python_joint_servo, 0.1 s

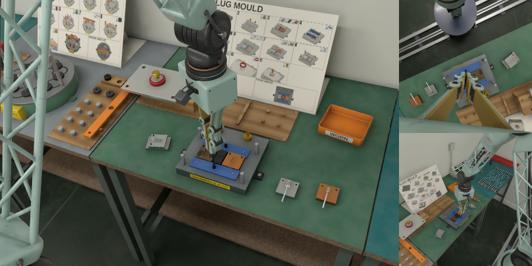R joints 13 22 130 0 28 18, 558 -122 913, 0 0 -100, 52 85 0, 3. Torso joints 34. Base. Camera -55 -458 1672, 60 36 -72, 44 -90 -9
arm.servo_j([0.229, 0.386, 2.277, 0.008, 0.481, 0.314])
arm.gripper.move(0.003)
torso.move(0.034)
base.move(0.000, 0.000, 0.000)

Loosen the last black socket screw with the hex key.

arm.servo_j([0.231, 0.384, 2.279, 0.011, 0.479, 0.693])
arm.gripper.move(0.000)
